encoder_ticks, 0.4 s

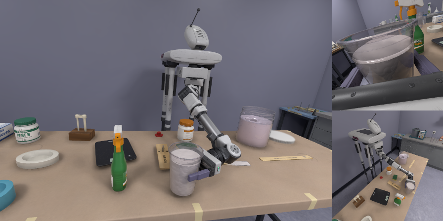R joints 27 98 -131 63 -146 95 122, 942 -251 98, 30 -95 -2, -95 -30 -1, 96. Torso joints 672. Base. Camera 1369 -392 421, -95 16 -28, 15 99 6
2358,3161,554,2764,387,3130,3440,96,672,0,0,2048

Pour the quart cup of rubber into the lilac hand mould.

2410,3282,602,2888,422,3170,3401,93,672,0,0,2048
